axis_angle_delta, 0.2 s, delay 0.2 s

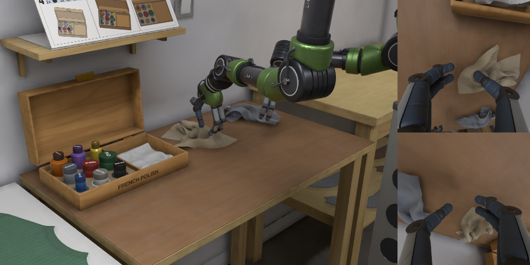R 508 -104 919, 17 11 -98, -67 74 -3, 41, tips 0 -30 146, 12 29 147, -12 29 147. L 539 129 916, 14 -5 -99, 99 7 14, 35, tips 0 27 146, 12 -26 147, -12 -26 147. Base. Camera -584 1125 1527, 70 -60 -39, -65 -76 1

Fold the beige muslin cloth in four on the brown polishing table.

right position: 0.8 -0.9 -0.8; rotation: 0.19 0.02 -0.98 42.3; gripper: 4.5; thumb: 0.0 -0.1 0.0; index: 0.0 0.2 0.0; middle: 0.0 0.2 0.0
left position: 2.1 1.8 -0.9; rotation: 0.96 0.23 0.15 1.4; gripper: 3.6; thumb: 0.0 0.1 0.0; index: 0.0 0.0 0.0; middle: 0.0 0.0 0.0
base: 0.0 0.0 0.0
